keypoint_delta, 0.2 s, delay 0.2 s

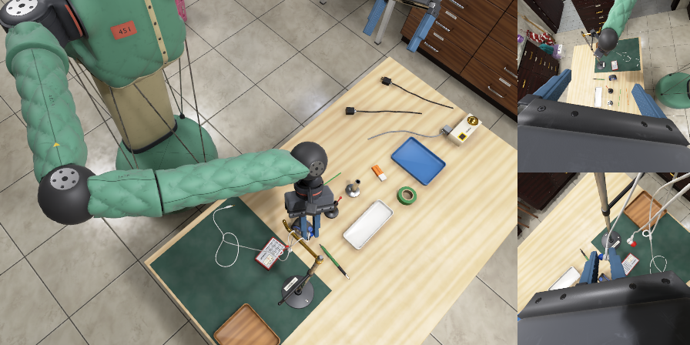R 166 1001 321, 11 83 -55, -98 0 -20, 20. L 299 647 637, -38 67 -64, -55 39 74, 110. Camera 1292, 3 90 44, 100 -4 0

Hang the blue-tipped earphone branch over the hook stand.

R492523496483496491522496499 L501500500500500500499500500
